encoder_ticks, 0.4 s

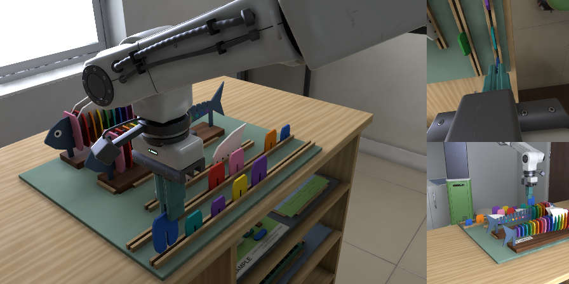R joints -117 72 111 82 -73 -68 96, 478 443 892, 0 0 -100, -92 -38 0, 3. Torso joints 582. Camera 25 604 1259, 78 -40 -48, -47 -88 -2
712,2862,3313,2981,1214,1279,3142,3,582

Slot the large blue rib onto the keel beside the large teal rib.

726,2923,3249,3066,1178,1198,2930,0,583
